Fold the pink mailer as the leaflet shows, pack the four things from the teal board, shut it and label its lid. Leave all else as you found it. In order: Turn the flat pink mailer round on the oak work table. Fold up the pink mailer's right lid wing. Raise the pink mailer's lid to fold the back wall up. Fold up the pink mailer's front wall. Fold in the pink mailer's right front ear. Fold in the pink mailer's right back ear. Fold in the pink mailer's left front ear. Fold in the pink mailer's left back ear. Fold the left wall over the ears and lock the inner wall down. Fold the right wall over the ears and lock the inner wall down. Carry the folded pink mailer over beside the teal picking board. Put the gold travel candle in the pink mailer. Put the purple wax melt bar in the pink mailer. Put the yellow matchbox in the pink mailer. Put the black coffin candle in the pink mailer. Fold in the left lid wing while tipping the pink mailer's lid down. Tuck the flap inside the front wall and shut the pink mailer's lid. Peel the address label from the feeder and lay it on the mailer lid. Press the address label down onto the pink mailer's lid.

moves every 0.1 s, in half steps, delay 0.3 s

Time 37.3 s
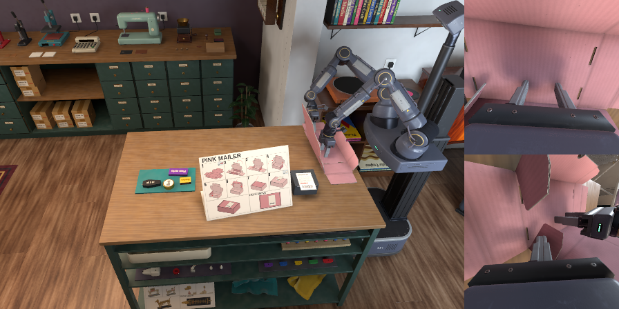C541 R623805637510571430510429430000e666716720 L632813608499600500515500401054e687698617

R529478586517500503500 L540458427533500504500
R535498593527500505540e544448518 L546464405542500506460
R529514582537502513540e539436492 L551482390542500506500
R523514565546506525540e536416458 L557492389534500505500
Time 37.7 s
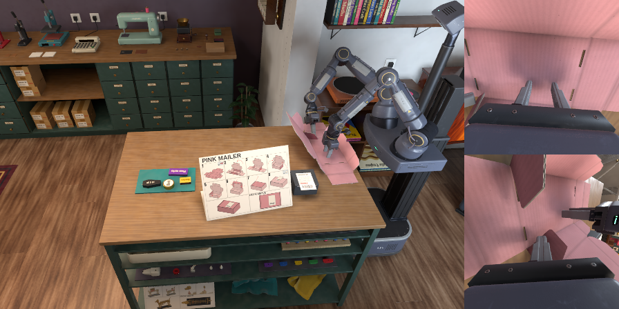C541 R623805638509573432510432428000e665716718 L637809602498600510514510401032e687692609

R521512555551508533540e534406428 L560496392527502505500
R523510553552508535540e532412404 L562498394525502503500
R517508544545508530540e524434404 L562500422519500502500
R513504534535506524529e516452407 L563502457511500502500
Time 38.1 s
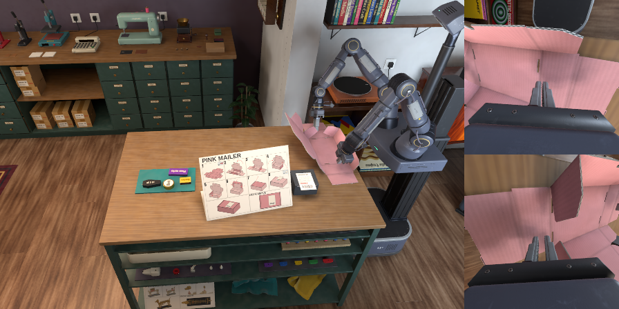C541 R629807655496590457515458411019e674701716 L648806579494593537513537408000e688683572

R512506530528506519500e509462400 L562504482506500501500
R512506528526504517500e507470382 L563504489504500499500
R507512517516502511500e498488400 L582506504506500499500
R503520505507502505500e486506440 L597510525510500500500
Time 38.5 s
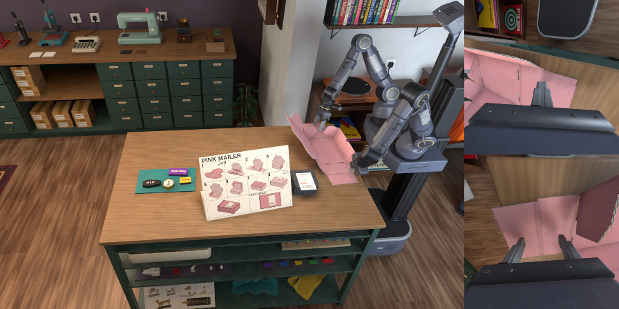C541 R633808663476596486515489402070e680686697 L661806565492587548512549413000e693683553

R501526504e478516460 L573508557525500503500
R500526502 L531504573540500506500
R500520502 L505502554534500505500
R500520502 L498500521
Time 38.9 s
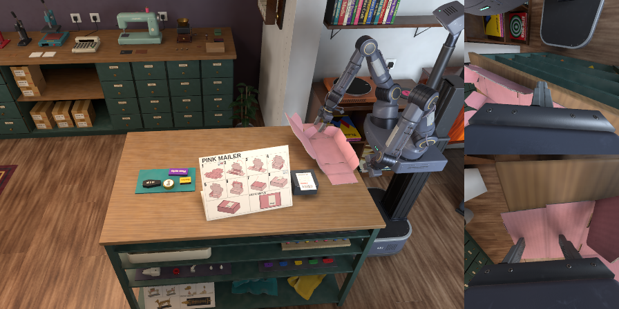C541 R634812666469595496514500401070e680683678 L678807568492584554512555417000e699682547

hold
hold
hold
hold
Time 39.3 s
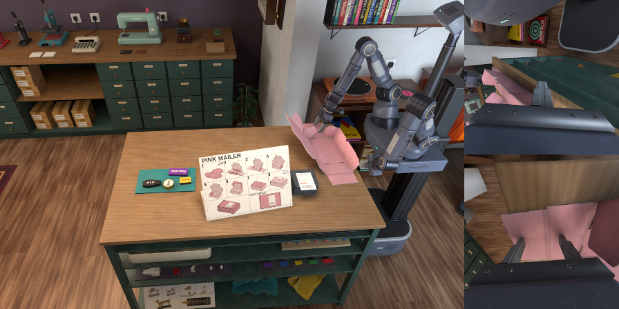C541 R634812666469595496514500401070e679683675 L680808577490572569510569429000e695688540

L498500502
L497500505
hold
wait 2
L464504505502500500500e476510511
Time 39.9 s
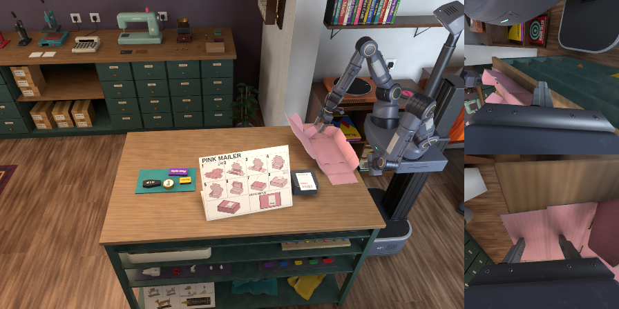C541 R634812666469595496514500401070e679683675 L680808577490572569510569429000e695688540

L428508508504500499500e461520518
L414496509e470512522
L416482511e483500526
L427480531e486496531
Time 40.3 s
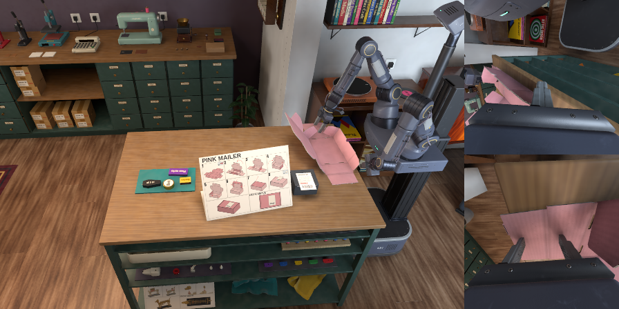C541 R634812666468595496514500401070e678683675 L675808577490571569510570429000e693689541

L435486552e482500534
L457496572e480502533
L480506582500498502500e479504529
L508516582
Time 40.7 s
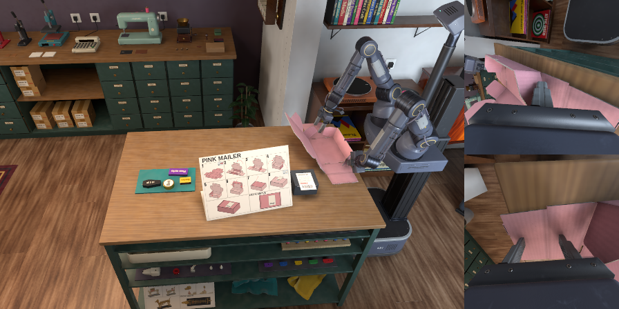C541 R634812666469595496514500401070e679683676 L658806582491571570510570430000e687690546

L524518567
L505498503
L475476436
L458478400496498499500
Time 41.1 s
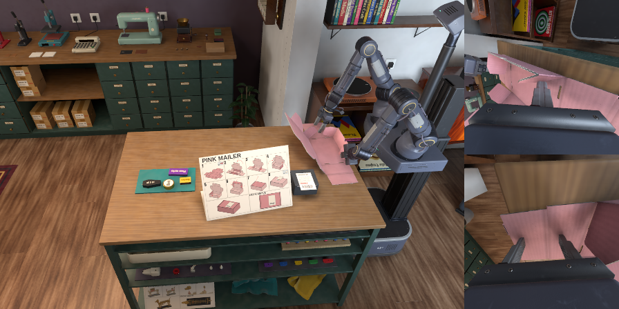C541 R634812666469595496514500401070e679683675 L655808598490571570510571430000e683691553

L454492393491494498500
L443502399483486495500e495504505
L431504410474480493500
L424504415470478494500
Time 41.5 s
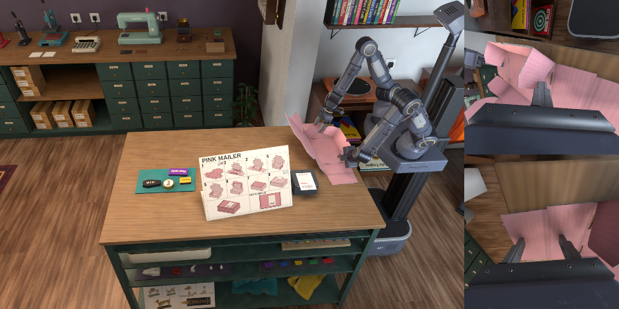C541 R634812666469595496514500401070e679683675 L650805585489572568512569429000e685690551

L420506418472478493500
L414512446487478498500
L408514478505478503500
L419512502516486507500
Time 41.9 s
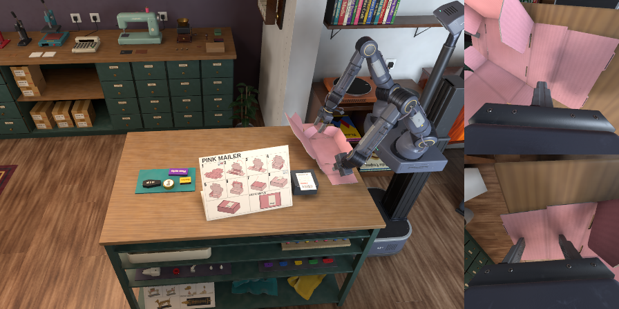C541 R634812666469595496514500401070e679683676 L635806565484584552525555420000e683691553

L436508519520494510500e470542484
L457504539525498513500
L478502551525502513500
L521500545518512509500
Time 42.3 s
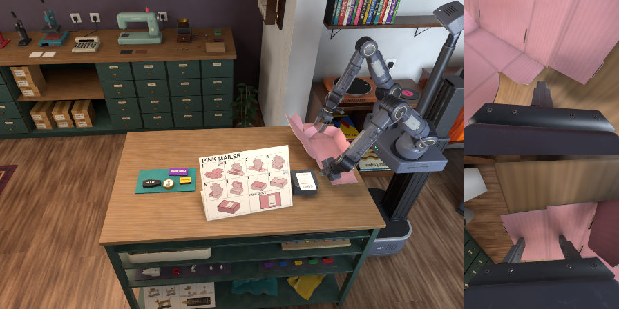C541 R634812666469595496514500401070e679683676 L617808561477581553534558426000e675699553

L560496535507522503500
L576484532502528502500
L571472539500528500500
L555470552500524500500
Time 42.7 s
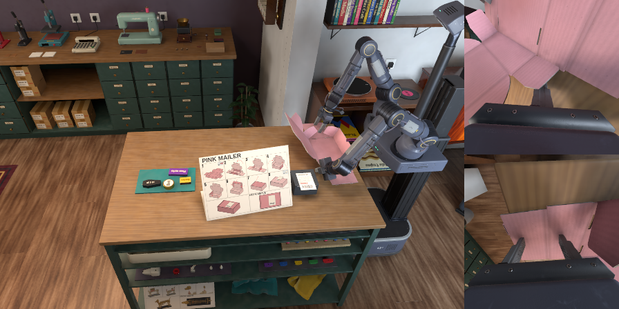C541 R634812666469595496514500401070e679683676 L617809569475571566526571434000e673704549

L538478568500518500500
L516492578500512500500e499486537
L495506578
L475520576
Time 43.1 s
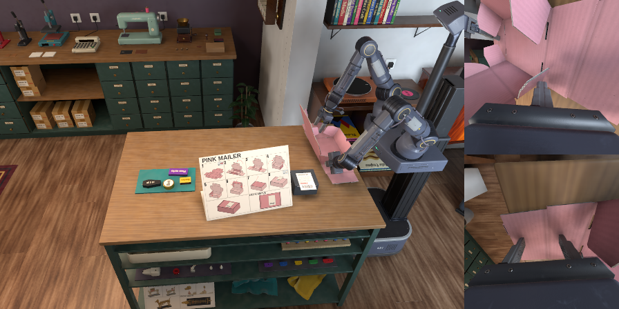C541 R634812666469595496514500401070e679683675 L630804579487570570513571431000e678698550

R500516500 L467526558
R500496500 L491504508498500498500
R500472500502496498539 L528476458494500499500
R503452495505476493500e527486586 L547478431485500499500
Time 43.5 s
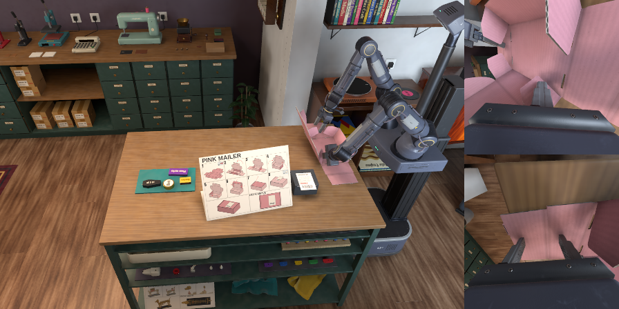C541 R634812666469595496514500401070e679683676 L627806594489571570510571430000e675697557

R507446493509456486500e526494599 L551498431479500498500
R504444491511444484500 L548510433471500496500
R505440487513436481500 L547510427462500493500
R507440484514432479500 L548508423456500493500e523468542
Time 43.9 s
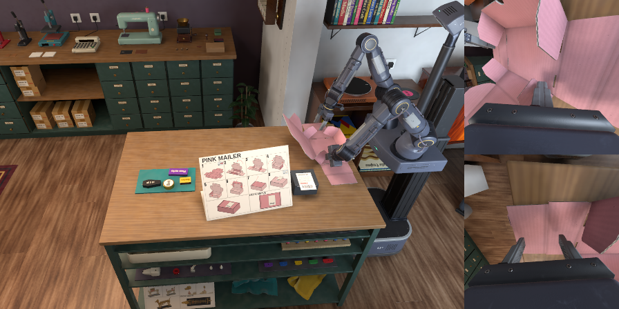C541 R634806665474596495526502403074e683681686 L633804586490576564511565425000e679694557

R505446483514430477500 L547508421454500493500e518472551
R502456477513430481500 L540508416454500493500
R502468469510430488500 L531508412456500493500
R500480457505428497500 L524510407458500492500
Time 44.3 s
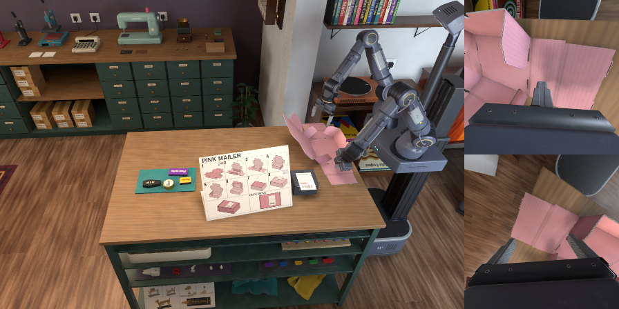C541 R635793662490599496567504426109e687682699 L643806570494591541514541410000e684687561

R496492448502428502500 L520512404458500494500
R494502442501428504500 L514510426469502496500
R492506438501428506500 L507504464
R495506456501448504500 L503500493496500499500
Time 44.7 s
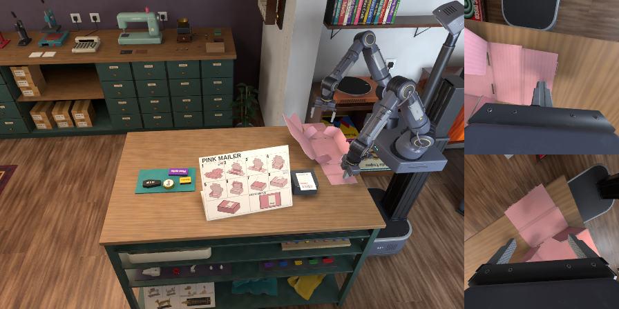C541 R634787655499600500595501470109e684684699 L649808551498599511515511402000e686685570

R500502480500476502500
R502500498
hold
L500500500
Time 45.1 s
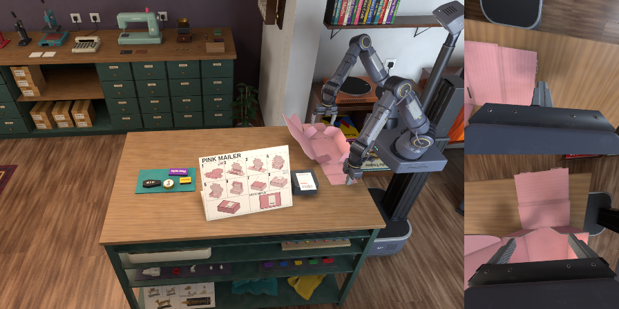C541 R633788644496600499599504514109e678687695 L650809544500600500514500401000e684686573

hold
hold
R502500502
hold
hold
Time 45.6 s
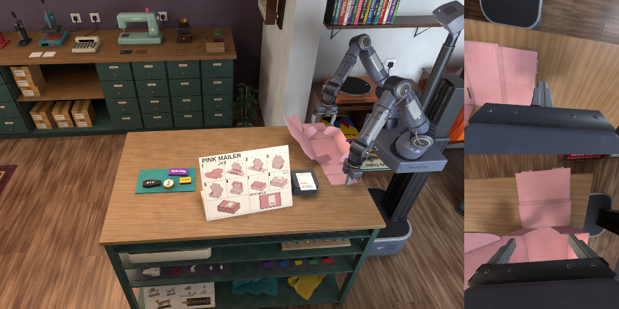C541 R633788644496600499599504514109e678687695 L650809544500600500514500401000e684686574

R502502502
R498516502
R496530503500502500500
R496528503
R500516502500500500487
R506512499500500500500
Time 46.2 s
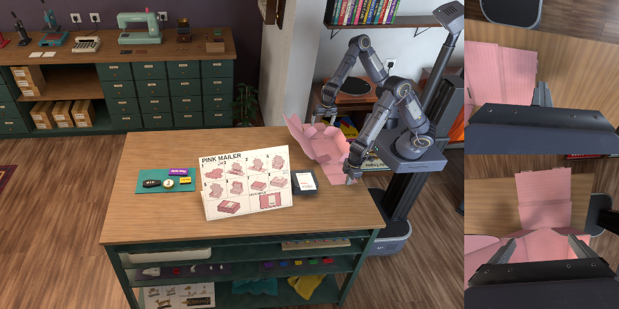C541 R632791645496600499599504514109e677688695 L650809544500600500514500401000e684686574

R510514498500500500471
R512516498
R510516498500500498465
R508514498500500500500
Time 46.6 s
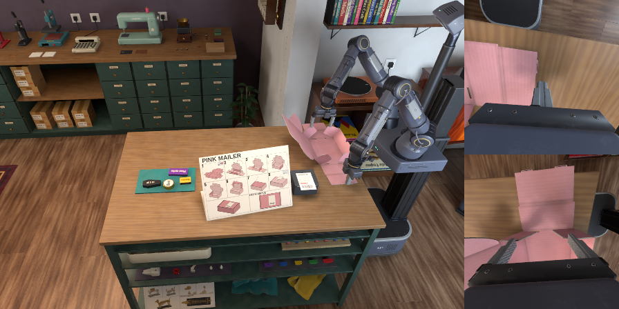C541 R632792645494600499599506513106e675688695 L650809544500600500514500401000e684686574

R508512498500500500478
R510514498
R508510498500500498484
R510512498
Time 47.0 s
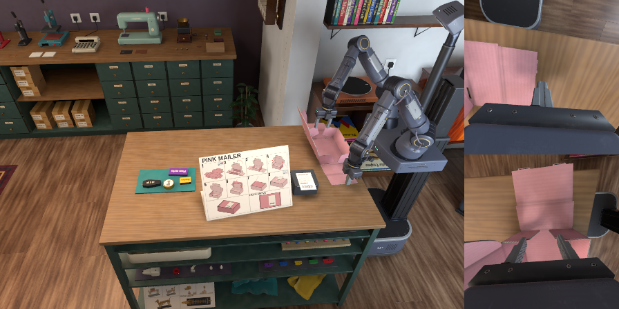C541 R633794644494600499599506513056e676688694 L650809544500600500514500401000e684686574

R508512498501500494486
R510514498500498492500
R505512497500500492496
R505520497501500494500
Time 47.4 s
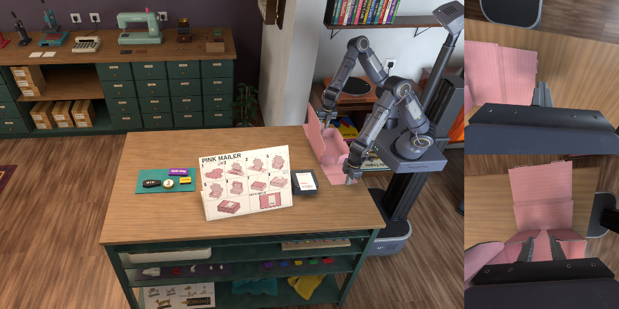C541 R634796644495600499599505513025e675689694 L650809544500600500514500401000e684686574

R504522497
R504522499
hold
hold
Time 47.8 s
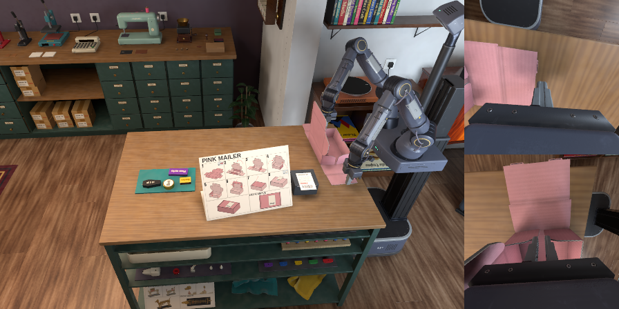C541 R635798643499600500599501514012e672691693 L650809544500600500514500401000e684686574

L498510500
L494518501
L494522501
L498518502
L500510510
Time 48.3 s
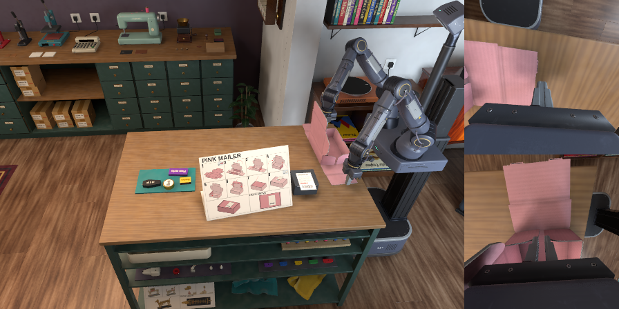C541 R635798643499600500599501514012e672691693 L650810544500600500514500401000e683687574

L500502518e499502516
L500496518502502500500e503498514
L499488515506502501500e508492498
L499482516515500503500
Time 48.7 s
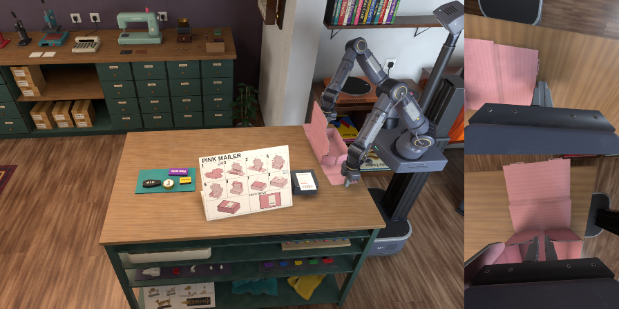C541 R635798643499600500599501514012e672691693 L649814545500600500514500401000e680689573

L498482519523500504500
L498482521531502504500
L498478521538500505500
L500476518540500506500
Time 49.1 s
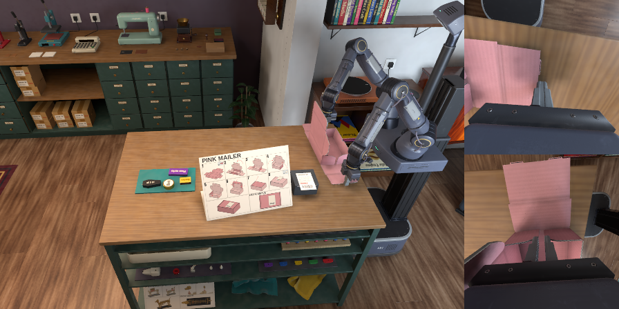C541 R635798643499600500599501514012e672691693 L649812546499600503514503401000e682688573

L499472525540500506500
L498470529538500505500
L497470535536500505500
L495468544536500505500
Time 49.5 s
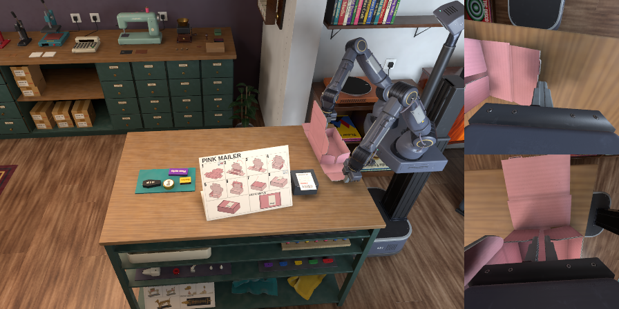C541 R635798643499600500599501514012e672691693 L648808548496596527513527405000e686687559

L494466550536502505540
L494466550534500505540
L496466544529500504540
L497474545527500505540
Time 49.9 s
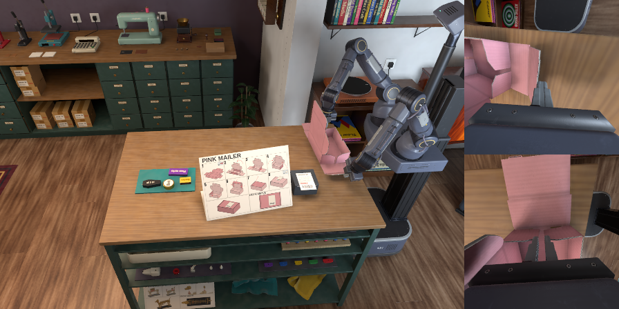C541 R635798643499600500599501514012e672691693 L647802553493586550512551415000e689687550

L495484548524500505540e493510493
L494494550520500508540
L493500548513502512530
L491506549507500515500
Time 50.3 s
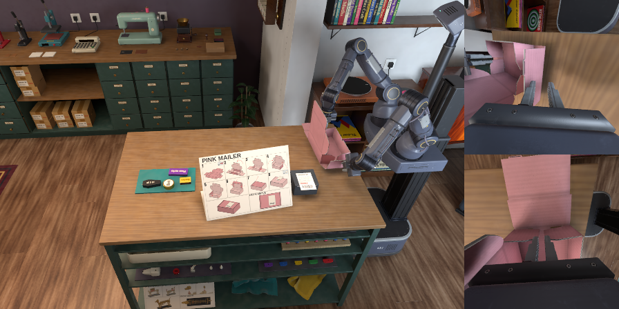C541 R635798643499600500599501514012e672691693 L646795563490573568510568428032e690688546

L492508553501500514500
L497506568497500515500
L504504581497502515495
L505506575496502513500
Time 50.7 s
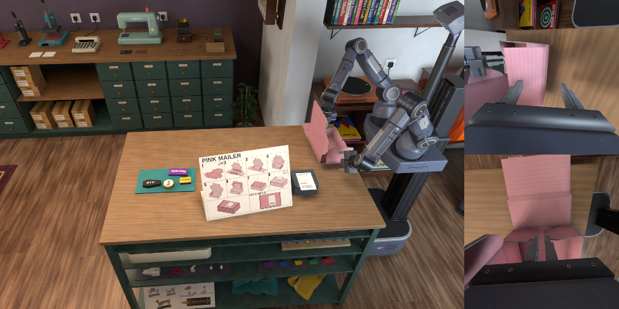C541 R635798643499600500599501514012e672691693 L644795573485564575504577436076e689690545

L502512553493500514485
L500514531482496512500
L502514512471494510491e516476527
L500514502463492509500
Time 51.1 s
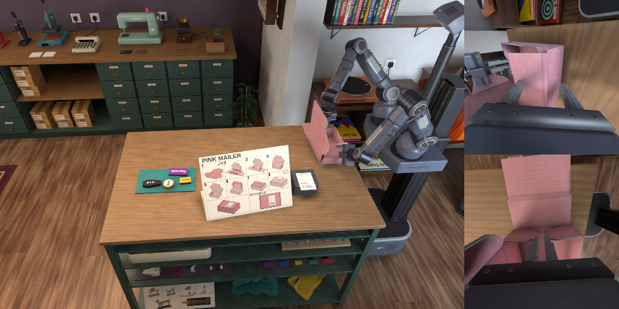C541 R635798643499600500599501514012e672691693 L644796587479563575496576435071e689688546

L498514500459490508490
L498516498459488508493
L496514499463488509497e511488516
L499514496467488509500e502490530
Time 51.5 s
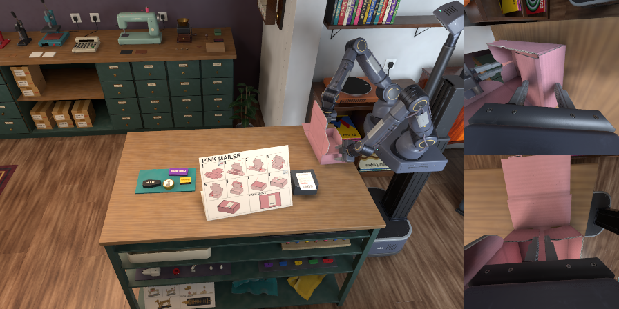C541 R635798643499600500599501514012e672691693 L644799591470573561493562422053e692684551

L502514498471490506500e493486569
L502516500472490504500e491486608
L502518498470488504497
L497516496467486507494
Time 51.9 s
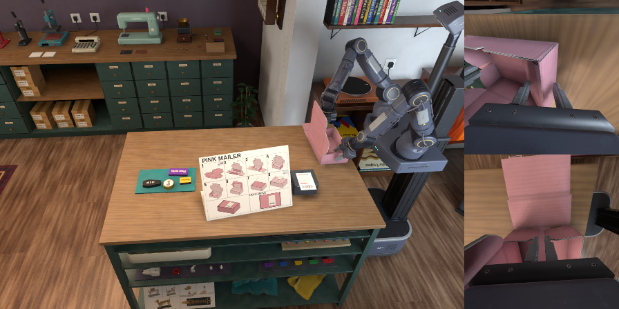C541 R635798643499600500599501514012e672691693 L643802591460584536498539408044e695681556

L495516495463484509500
L495516493463482509500e531546704
L495510493471484510500e534550658
L495504495485492505489e521532586
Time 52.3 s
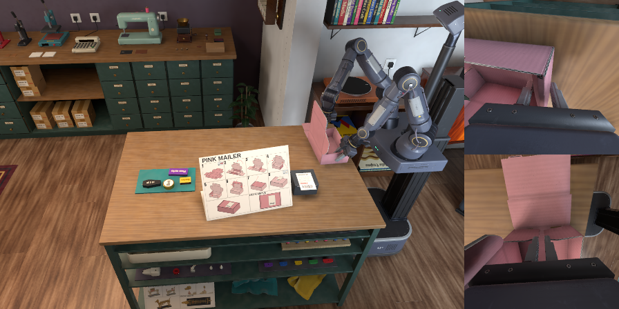C541 R635798643499600500599501514012e672691693 L643806591456589514505518402035e694680585

L498502492496498503500
L501500485502502502490
L502500481506504501490
L502500479510506500490
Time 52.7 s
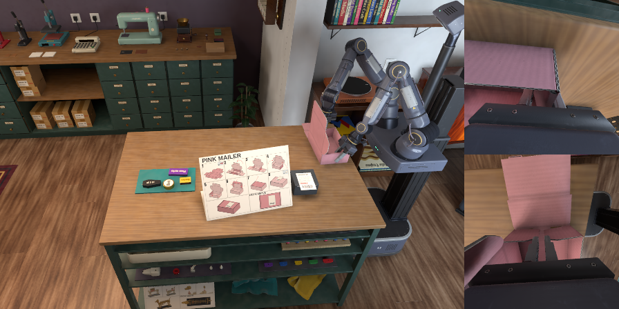C541 R635798643499600499599501514012e672691693 L643808590451587493514500401027e699687616

L502498479511506502491
L503496483509506502493
L504496491500502500493
L504496497492498500493
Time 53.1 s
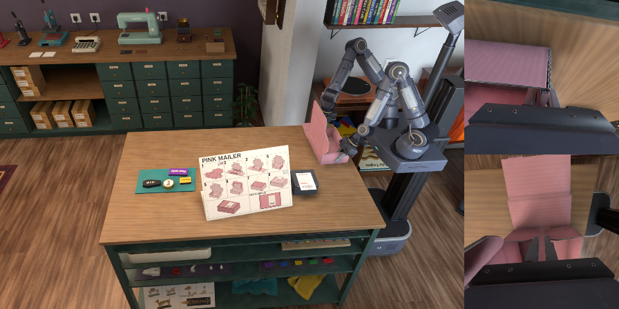C541 R635798643499600499599501514012e672691693 L643808588450586500511506401014e696686611

L504496499492496500500
L502498502496498501494
L502498502502500500495
L502498502504502499495
